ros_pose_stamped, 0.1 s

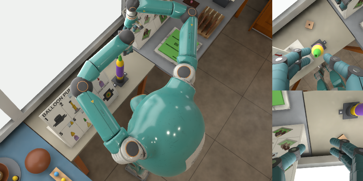R 463 -347 235, 1 0 -100, 5 100 0, 51, tips 0 -34 145, 12 33 146, -12 34 147. L 390 -165 297, 24 -14 -96, -64 -76 -5, 26, tips 0 21 145, 12 -22 146, -12 -23 146. Base. Camera -76 444 1466, 21 -38 -90, -80 -60 6
right_pose: {position: {x: 0.4626, y: -0.3470, z: 0.2350}, orientation: {x: 0.025, y: 1.000, z: -0.002, w: 0.006}}
right_gripper: {position: 0.0507}
right_thumb: {thumb_x: 0.0000, thumb_y: -0.0344, thumb_z: 0.1455}
right_index: {index_x: 0.0115, index_y: 0.0334, index_z: 0.1464}
right_middle: {middle_x: -0.0115, middle_y: 0.0335, middle_z: 0.1466}
left_pose: {position: {x: 0.3902, y: -0.1654, z: 0.2969}, orientation: {x: 0.929, y: -0.343, z: 0.137, w: 0.026}}
left_gripper: {position: 0.0260}
left_thumb: {thumb_x: 0.0000, thumb_y: 0.0209, thumb_z: 0.1448}
left_index: {index_x: 0.0115, index_y: -0.0217, index_z: 0.1464}
left_middle: {middle_x: -0.0115, middle_y: -0.0228, middle_z: 0.1463}
base: {forward: 0.0000, left: 0.0000, turn_left: 0.000}

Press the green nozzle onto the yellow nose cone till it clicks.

right_pose: {position: {x: 0.4626, y: -0.3468, z: 0.2339}, orientation: {x: 0.025, y: 1.000, z: -0.002, w: 0.005}}
right_gripper: {position: 0.0509}
right_thumb: {thumb_x: 0.0000, thumb_y: -0.0345, thumb_z: 0.1454}
right_index: {index_x: 0.0115, index_y: 0.0327, index_z: 0.1466}
right_middle: {middle_x: -0.0115, middle_y: 0.0329, middle_z: 0.1468}
left_pose: {position: {x: 0.3909, y: -0.1423, z: 0.3225}, orientation: {x: 0.929, y: -0.343, z: 0.136, w: 0.026}}
left_gripper: {position: 0.0459}
left_thumb: {thumb_x: 0.0000, thumb_y: 0.0345, thumb_z: 0.1452}
left_index: {index_x: 0.0115, index_y: -0.0339, index_z: 0.1464}
left_middle: {middle_x: -0.0115, middle_y: -0.0339, middle_z: 0.1463}
base: {forward: -0.0001, left: -0.0002, turn_left: 0.000}
